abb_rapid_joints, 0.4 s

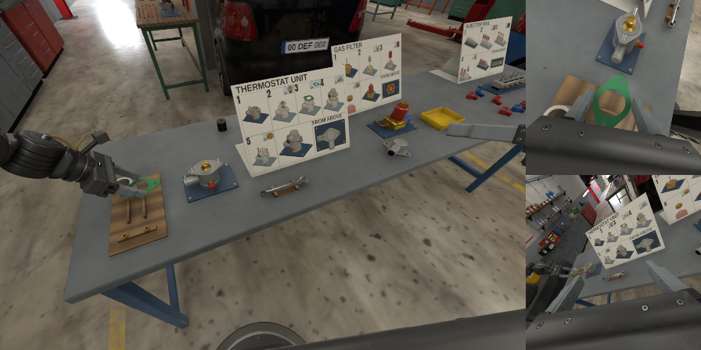R joints 64 118 -54 139 -18 14 -54, 389 -403 1211, 77 52 -38, 39 -85 -36, 110. L joints 88 62 -87 110 -57 9 -104, 535 288 986, 25 -52 -82, -90 -44 0, 66. Torso joints 740. Base. Head -7 48. Camera 128 -9 1434, 66 -8 -74, -12 -99 0
T_ROB_R: MoveAbsJ [64.1,118.2,-54.4,139.3,-18.1,14.3,-54.1], vmax, fine, tool0;
T_ROB_R: g_MoveTo 110.0;
T_ROB_L: MoveAbsJ [87.6,61.8,-87.3,109.5,-57.0,8.6,-104.0], vmax, fine, tool0;
T_ROB_L: g_MoveTo 66.2;
Set_torso [739.8];
Set_base [0.0,0.0,0.0];
Set_head [-7.1,48.0];

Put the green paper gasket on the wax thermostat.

T_ROB_R: MoveAbsJ [64.0,118.2,-53.8,139.2,-18.4,14.6,-53.7], vmax, fine, tool0;
T_ROB_L: MoveAbsJ [90.9,49.6,-88.0,106.4,-57.5,5.3,-95.2], vmax, fine, tool0;
T_ROB_L: g_MoveTo 64.1;
Set_torso [737.4];
Set_head [-7.1,47.8];
